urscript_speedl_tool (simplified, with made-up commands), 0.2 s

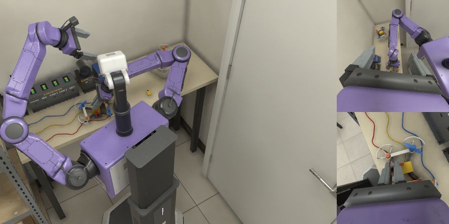R -345 1229 1112, -56 81 -17, -28 0 96, 12. L -292 806 1043, 59 63 51, 35 37 -86, 94. Base. Camera 1318, 1 75 66, 100 -2 0

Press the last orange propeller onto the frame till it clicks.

right: speedl(in_tool([0.012, -0.015, 0.022, 0.02, -0.01, -0.02]), a=5)
right: rq_move(255)
left: speedl(in_tool([0.000, 0.000, 0.000, 0.00, 0.00, 0.00]), a=5)
left: rq_move(0)
set_base([0.000, 0.000, 0.00])
